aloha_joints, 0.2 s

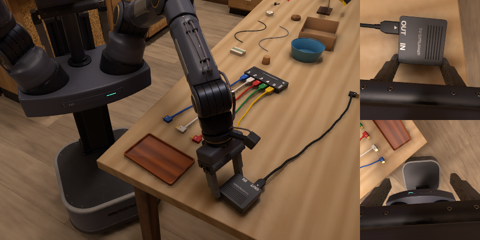R joints -31 29 7 64 -18 99 37, 447 -31 317, -1 2 -100, 1 -100 -2, 110. L joints -6 62 -7 51 -25 53 31, 712 205 23, 29 9 -95, 31 -95 0, 74. Torso joints 435. Camera 1076 -88 616, -68 32 -66, 43 90 -1
[-0.105, 1.074, -0.114, 0.892, -0.438, 0.931, 0.544, 0.68, -0.549, 0.507, 0.123, 1.125, -0.312, 1.721, 0.639, 1.00, 0.435]

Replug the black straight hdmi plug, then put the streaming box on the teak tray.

[-0.107, 0.981, -0.087, 0.989, -0.442, 0.916, 0.469, 0.50, -0.482, 0.528, 0.147, 1.134, -0.226, 1.666, 0.576, 0.66, 0.435]
